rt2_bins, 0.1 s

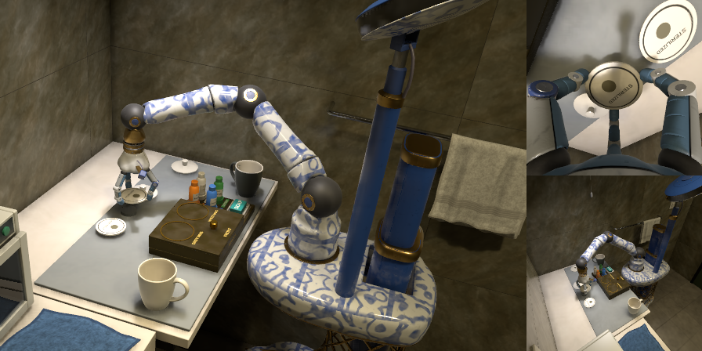R 612 23 900, 1 0 -100, 97 23 1, 80, tips 0 -48 146, 42 24 146, -41 24 146. Base. Camera -69 1313 1798, 19 -85 -48, -95 -28 11

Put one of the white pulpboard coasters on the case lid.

0 113 127 136 128 128 128 139 128 128 128 128 128 128 128 128 128 128 128 128
